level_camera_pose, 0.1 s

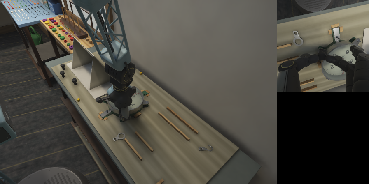R -72 641 542, -5 99 15, -38 -15 91, 19, tips 0 -25 159, 30 94 176, 0 17 161, -30 94 176. Camera 722, 1 69 72, 100 -1 0
R482660386495599515462485591019t500500500i500500500m500500500r500500500

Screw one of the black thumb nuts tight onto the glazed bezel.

R482660386496599514473486595021i500501500m500502500r500501500
